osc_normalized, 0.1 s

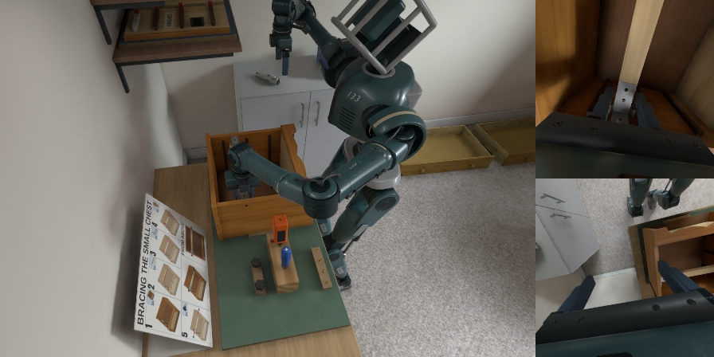R 276 -274 1217, -1 0 -100, 0 100 0, 110. L 489 141 963, 0 -1 -100, -100 0 0, 39. Base. Camera 533 853 1850, -12 -66 -75, -98 18 0

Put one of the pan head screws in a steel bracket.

[0.000, 0.000, 0.000, 0.000, 0.000, 0.000, -1.00, -0.003, 0.001, 0.059, 0.000, 0.000, 0.000, 0.60, 0.000, 0.000, 0.000]
